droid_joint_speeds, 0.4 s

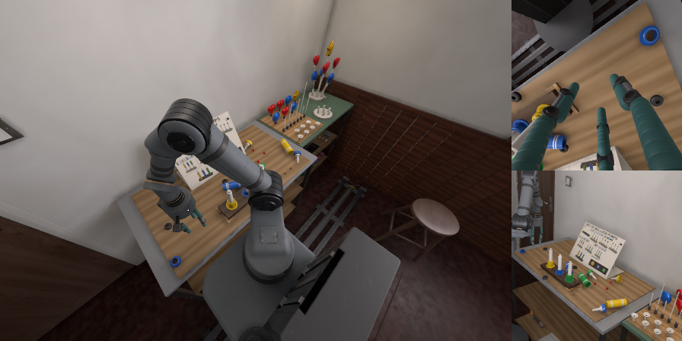R joints 42 -87 29 124 -6 37 22, 375 101 147, -7 -3 -100, -17 98 -2, 60. Torso joints 810. Base. Camera -6 115 849, 45 -44 -78, -70 -71 0

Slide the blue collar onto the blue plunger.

[-0.42, -0.10, 0.39, -0.26, 0.01, -0.24, 0.62, 0.53, -0.001, 0.000, 0.000, 0.000]
